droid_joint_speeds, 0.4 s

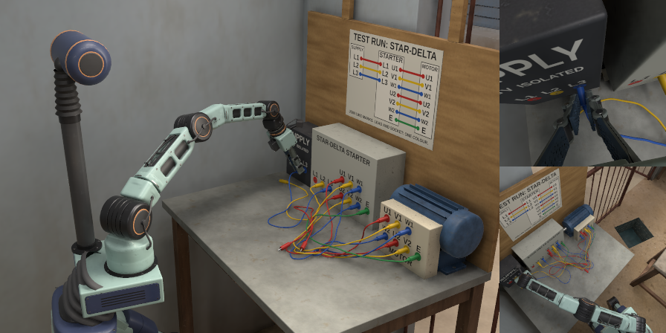R joints -42 59 -21 43 8 53 22, 714 406 78, 47 9 -88, 17 -99 -1, 12. Torso joints 213. Base. Camera -121 -1508 949, 30 87 -38, 95 -32 -1

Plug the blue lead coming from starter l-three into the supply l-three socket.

[0.00, -0.01, 0.00, 0.00, -0.01, 0.02, 0.00, 1.00, 0.000, 0.000, 0.000, 0.000]
